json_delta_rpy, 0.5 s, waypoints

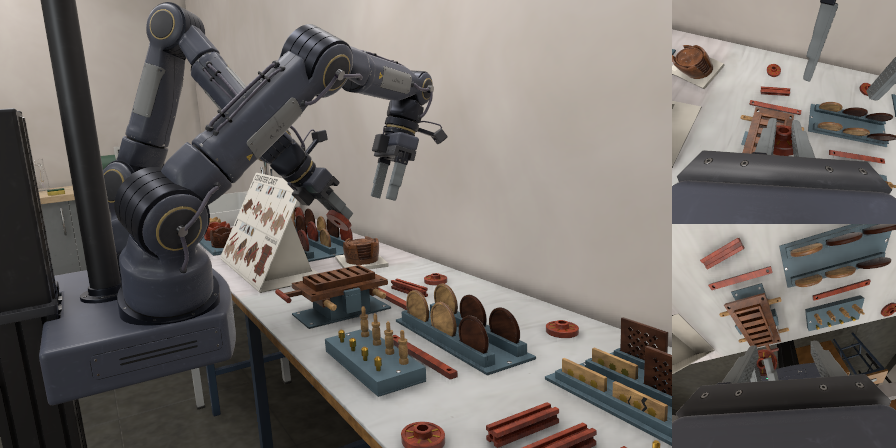R 520 -67 267, -36 -2 -93, -15 -99 7, 76. L 451 -7 228, 66 4 -75, 11 -99 4, 21. Base. Camera -44 -1048 440, 41 89 -20, 90 -43 -8

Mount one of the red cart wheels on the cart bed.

{"right": {"position": {"x": 97.8, "y": -120.1, "z": -85.4}, "rotation": {"roll": -8.8, "pitch": -26.1, "yaw": -17.6}}, "left": {"position": {"x": 6.5, "y": 105.8, "z": -3.9}, "rotation": {"roll": -8.4, "pitch": 14.1, "yaw": 28.1}, "grip": 0.00}, "base": {"forward": -0.2, "left": 0.0, "turn_left": 0.0}}
